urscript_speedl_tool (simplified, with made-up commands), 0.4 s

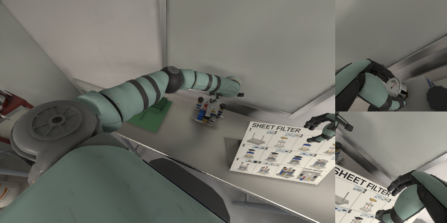R 467 338 161, 0 100 0, 53 0 85, 43, tips 12 12 104, 18 67 105, 3 67 106. L 282 509 477, 0 100 1, 4 1 -100, 38, tips 13 -14 105, 18 -64 105, 3 -64 105. Base. Head 33 54. Camera 674, 0 81 59, 100 0 0

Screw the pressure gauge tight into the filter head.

right: speedl(in_tool([0.001, 0.000, 0.000, 0.00, 0.00, 0.00]), a=5)
right: rq_move(120)
right: set_thumb([0.000, 0.000, 0.000])
right: set_index([0.000, 0.000, 0.000])
right: set_middle([0.000, 0.000, 0.000])
left: speedl(in_tool([-0.004, 0.001, 0.000, -0.01, -0.01, 2.00]), a=5)
left: rq_move(189)
left: set_thumb([0.003, -0.027, -0.005])
left: set_index([-0.002, 0.021, -0.003])
left: set_middle([-0.001, 0.014, -0.004])
set_base([0.000, 0.000, 0.000])
set_head([0.00, 0.00])
